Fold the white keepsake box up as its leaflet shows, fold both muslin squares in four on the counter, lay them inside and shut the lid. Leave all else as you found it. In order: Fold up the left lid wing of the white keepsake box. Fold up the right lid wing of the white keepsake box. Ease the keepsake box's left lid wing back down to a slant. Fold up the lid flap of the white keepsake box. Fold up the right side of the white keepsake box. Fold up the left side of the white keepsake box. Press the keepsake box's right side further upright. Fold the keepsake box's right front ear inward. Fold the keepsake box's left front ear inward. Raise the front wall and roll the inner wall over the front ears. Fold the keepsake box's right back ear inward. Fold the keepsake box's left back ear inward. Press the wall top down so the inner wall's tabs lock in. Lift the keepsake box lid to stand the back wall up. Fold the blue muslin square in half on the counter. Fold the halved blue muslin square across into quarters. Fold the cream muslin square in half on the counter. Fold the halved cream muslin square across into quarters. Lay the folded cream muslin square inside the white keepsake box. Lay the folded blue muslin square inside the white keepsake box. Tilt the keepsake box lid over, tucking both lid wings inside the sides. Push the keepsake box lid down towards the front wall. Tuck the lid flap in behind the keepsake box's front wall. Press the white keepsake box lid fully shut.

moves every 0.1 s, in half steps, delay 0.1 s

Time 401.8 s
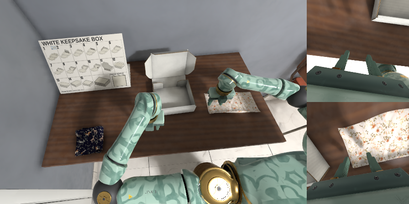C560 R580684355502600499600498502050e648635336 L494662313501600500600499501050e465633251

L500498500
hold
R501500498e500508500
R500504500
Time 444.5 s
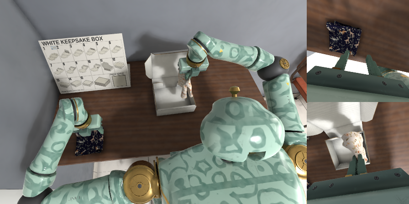C560 R538642368498598517599500513003e608609350 L433662307500600500599500514050e412633243

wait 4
R501508498
R499518497
R498532499
R498540499
R498544499
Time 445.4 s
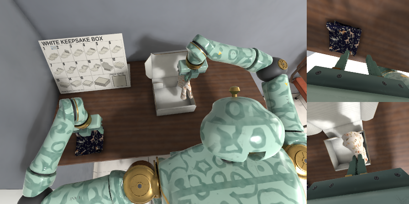C560 R538646368498598517599500513003e608611350 L433662307500600500599500514050e412633243

R498542499
R496542498
R495542497
R490540497500502500500
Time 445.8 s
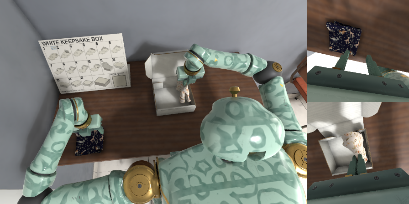C560 R537656368498598517599500513003e608618352 L433662307500600500599500514050e412633243

R484536496501502498500
R478530496501500494500
R471526495502500492500
R467522495503502490500
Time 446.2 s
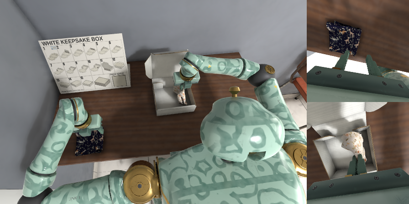C560 R534664368500598517599497513003e604622352 L433662307500600500599500514050e412633243

R467524495503502490500
R467524495502502492500
R471528495502502492500
R473530496502502492500
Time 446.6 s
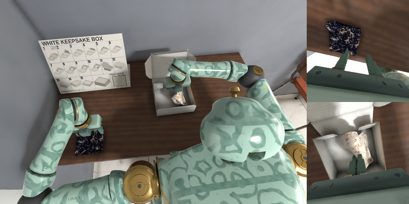C560 R527669367508598518599490511003e594622351 L433662307500600500599500514050e412633243

R476530495502500492500
R479526497501500494500
R486518497502500496500
R495510497501500498500
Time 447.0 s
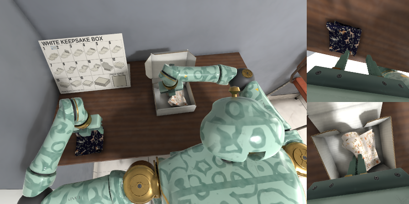C560 R522675366514597519598484510003e586624349 L433662307500600500599500514050e412633243

hold
hold
R500498500
hold
hold
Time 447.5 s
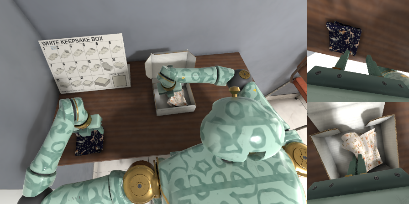C560 R521677366515597519598483510003e585625349 L433662307500600500599500514050e412633243

R496506498501500498500
R494514499502502496500
R492518498501502494500
R492518498
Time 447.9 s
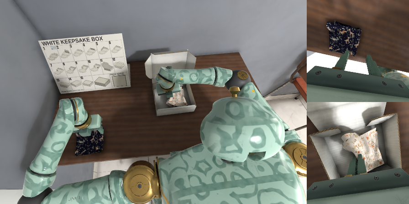C560 R520679366516597520598481509003e583626349 L433662307500600500599500514050e412633243

R495518497
R496520498
R498520499501500498500
R498520499
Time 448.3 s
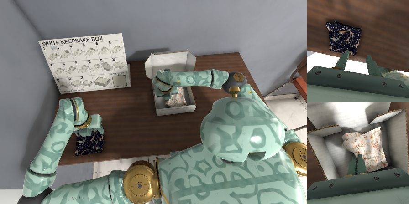C560 R519683366518596519598480509003e581628348 L433662307500600500599500514050e412633243

hold
hold
R501500498
hold
hold
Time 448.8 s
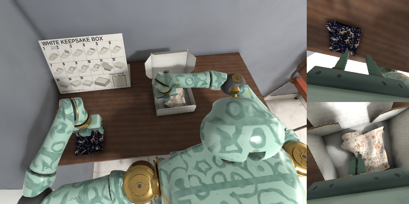C560 R518685366519596520597479509003e580629348 L433662307500600500599500514050e412633243

hold
R500498500
R498498499
R498500499
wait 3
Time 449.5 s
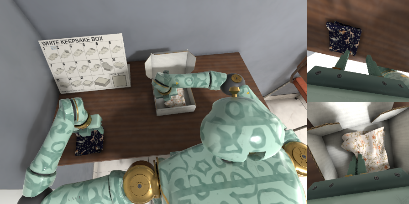C560 R518686366519596520597479509003e580630348 L433662307500600500599500514050e412633243

R496498498
R490498497500500500510
R487496498499500502500
R489496499500500504512e498510499
R489498499500498504500
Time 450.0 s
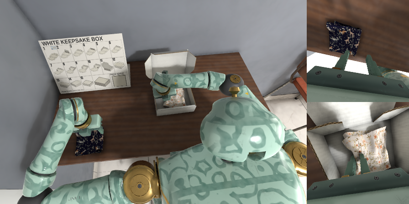C560 R516685366518596519598480509013e578630347 L433662307500600500599500514050e412633243

R489498499499498506510
R487496498499500506500
R490496497498500508510
R495496497
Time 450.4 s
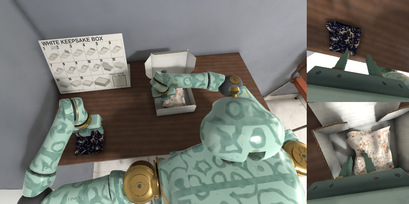C560 R514685366514597519598484510034e578631347 L433662307500600500599500514050e412633243

R498498499
R500498500502500501500
hold
hold
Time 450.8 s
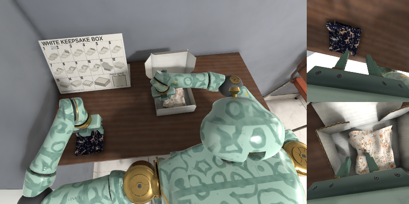C560 R513685365512598519599486510043e578632347 L433662307500600500599500514050e412633243

hold
R499492497 L498508499504500502500
R499482497499498502500 L496516498505500503503
R498468499498498504500 L493526496509502504500
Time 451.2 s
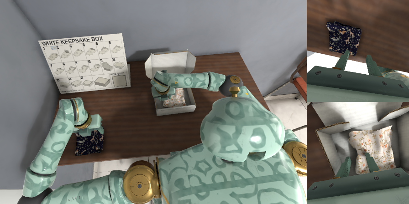C560 R513684365512597519599486510043e578631347 L433663307500600501599500514050e413634242

R500462500500500504500 L490534497512502504500
R501458498500500504500 L490538497513502504500
R501460498500500504500 L490538497513502506500
R504460500499498506500 L492538498513502506500
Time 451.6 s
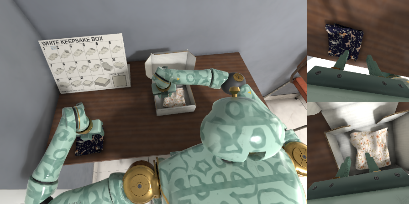C560 R513677365509598519599489511043e580627347 L431670307497600508599502513053e414637236

R509462500499498506500 L492538498512500504500
R513460500499500506500 L495538497508500502500e511522474
R512460499498500508500 L495538497505500503500
R512462499498498508500 L496540498
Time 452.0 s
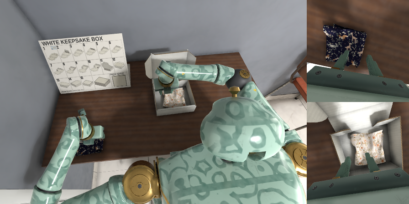C560 R514669365504598518599494512043e584623349 L429679307494599515599504512053e417640229

R512462499499498506500 L498538499
R510470498500500504500 L499532497
R507478499498500504500 L501522498
R504488500 L501512498
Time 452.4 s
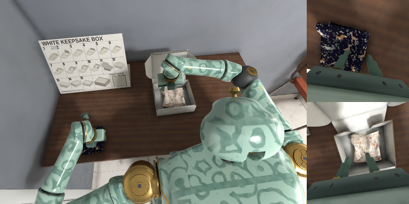C560 R517661365499598518599499513043e588620349 L428687307493598516599505512053e418642227

hold
hold
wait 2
L500498500
L499498502
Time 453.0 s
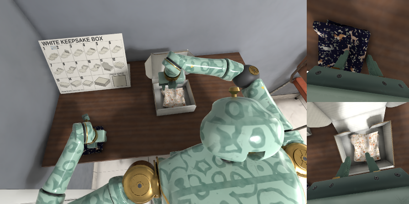C560 R517660365498599517599500513043e589620350 L428689306493598517599505512053e418642227

hold
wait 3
L501500498
L501502498
hold
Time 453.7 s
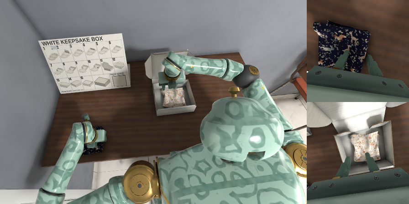C560 R517660365498599517599500513043e589620350 L428689307493598517599505512053e418642227

L500502500
L500502500
hold
L501502498
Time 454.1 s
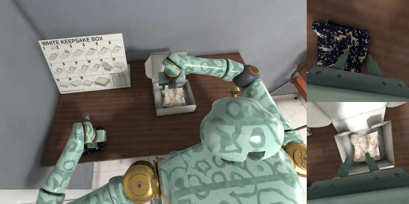C560 R517660365498599517599500513043e589620350 L428689307493598517599505512053e418642227

hold
L501502498
hold
L500502500
hold
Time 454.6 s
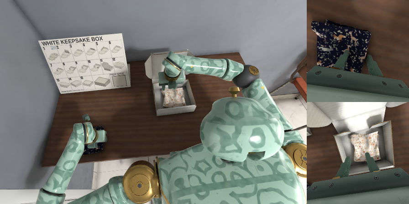C560 R517660365498599517599500513043e589620350 L428690307493598517599505512053e418642227

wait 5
L496502498
L492502498500500500494
L490502497
L492500498500500500493
L492500498
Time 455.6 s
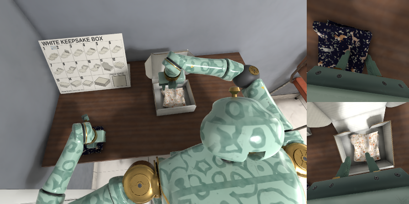C560 R517660365498599517599500513043e589620350 L427690307493598516599505512047e418642226

L492502498500500500493
L490502497
L490500497500500500493
L491500500
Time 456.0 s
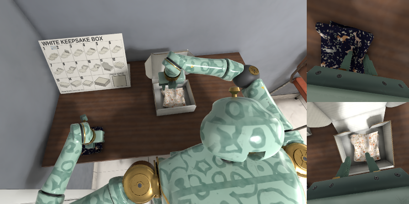C560 R517660365498599517599500513043e589620350 L426690306493598516599505512033e419642226

L491502500500500500493
L492502498
L492502498500500500493
L492502498
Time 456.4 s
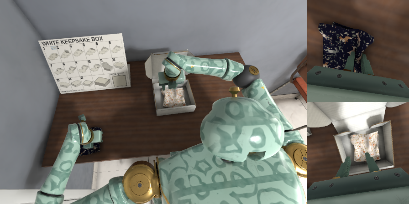C560 R517660365498599517599500513043e589620350 L424690306493598516599505512019e419642225

hold
hold
L498502499500500500495
hold
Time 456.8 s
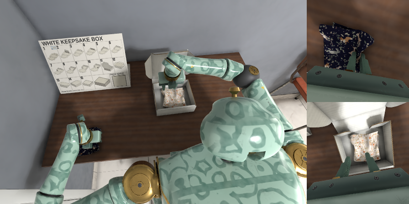C560 R517660365498599517599500513043e589620350 L423690306493598516599505512012e419642225

hold
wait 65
R502504501500500500497 L498494499
R503508504500500500490 L498488499501500498500
R503516508 L498478499
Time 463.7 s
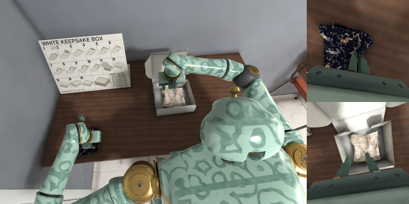C560 R517660365498599517599500513040e589620350 L423689306493598516599505512006e419641225

R503520508500500500494 L499470497501500498500
R503522508 L499466497499502497495
R505522509502500501493 L499468497500502496500
R505522509 L498468499
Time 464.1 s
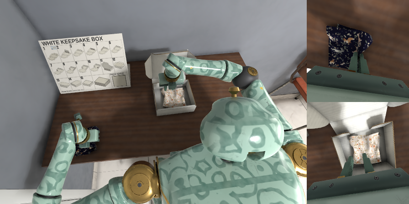C560 R518664367498599517599500513027e589622350 L422684306495598517599503512004e419641225

R505522509500500500493 L498468499e497498505
R505522509 L500466500e496498509
R505522509500500500495 L500466500501500498500e496496512
R503522508501500503500 L500468500e496496507
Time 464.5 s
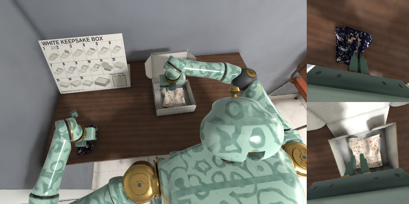C560 R518669369498599517599500513013e590626351 L422677306496598517599502511004e418640226

R502524505 L500468500
R500524504500498504500 L500468500498500499500
R499524502499498506493 L500468500
R497524501 L500468500
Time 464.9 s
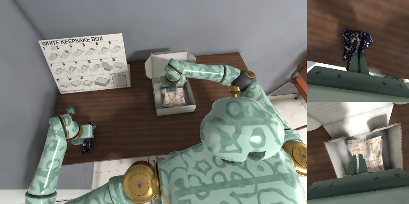C560 R519674371496598517599502513007e592629351 L422670306497598517599501511004e417639228

R497524501500500504500e502528501 L502468501
R494522499 L504468502
R490522497 L505468503
R488520496 L506468501
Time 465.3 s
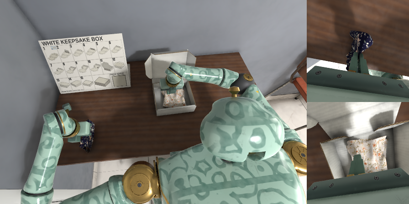C560 R518680371493598517599505514000e593635352 L422663306498599517599501511004e416636230

R487520496 L508468502
R486518497 L507468504
R484518496 L507468504
R487514496 L505474503
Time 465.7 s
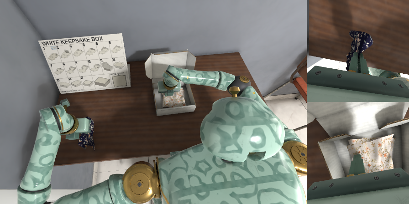C560 R515684371493598517599505514000e590637351 L424657307497599517599501511004e415634233

R490510497 L505482503
L503490499
hold
hold
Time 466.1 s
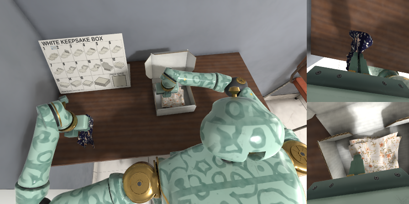C560 R513687371493598517599505513000e588639350 L425653308498599517599501511004e414633236

hold
R501500498
hold
hold
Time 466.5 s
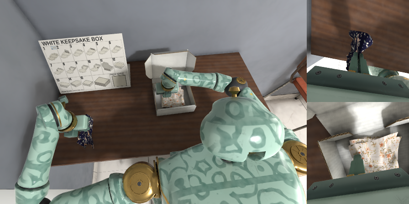C560 R513686370493598517599505514000e588639350 L425653307498599517599501511004e414633235

hold
hold
hold
hold
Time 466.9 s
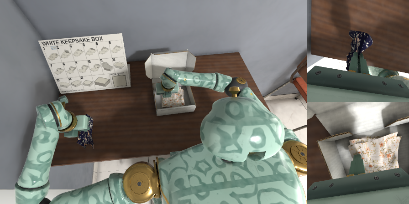C560 R513687370493598517599505514000e588639350 L425653307498599517599501511004e414633235

hold
hold
hold
hold
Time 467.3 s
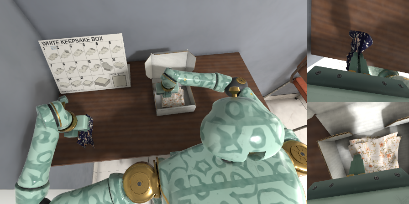C560 R513687370493598517599505514000e588639350 L425653307498599517599501511004e414633235

hold
hold
R500498500 L502498501
R498490499 L509492504
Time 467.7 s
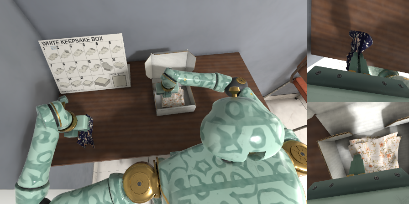C560 R513687370493598517599505514000e588639350 L425653307498599517599501511004e414633235

R499480497 L518486509
R499468497499500497500 L527478513
R500458496500500496500 L535472520
R502454496 L539472524
